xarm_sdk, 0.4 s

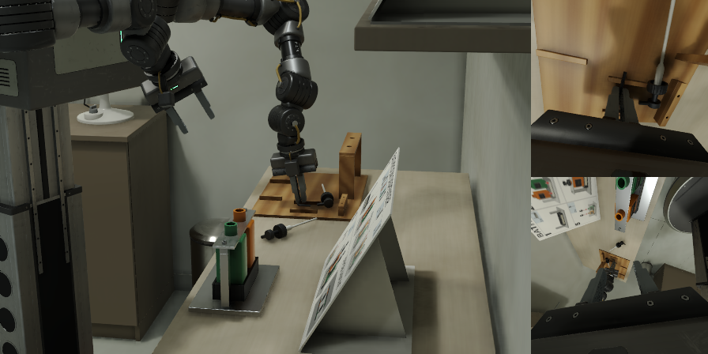R 408 -1 351, 1 59 -80, -64 -62 -46, 48. L 301 513 33, 11 14 -98, 89 43 16, 5. Camera 1508 -1240 733, -58 76 -29, 80 60 -1
right.set_servo_cartesian([408.5, -0.6, 350.9, -150.1, 21.9, -33.8])
right.set_gripper_position(372)
left.set_servo_cartesian([300.8, 513.4, 32.6, 170.7, -4.6, 116.5])
left.set_gripper_position(35)

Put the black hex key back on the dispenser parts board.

right.set_servo_cartesian([408.7, -0.8, 350.8, -150.1, 21.9, -33.8])
left.set_servo_cartesian([300.9, 513.2, 24.0, 170.7, -4.6, 116.5])
left.set_gripper_position(4)
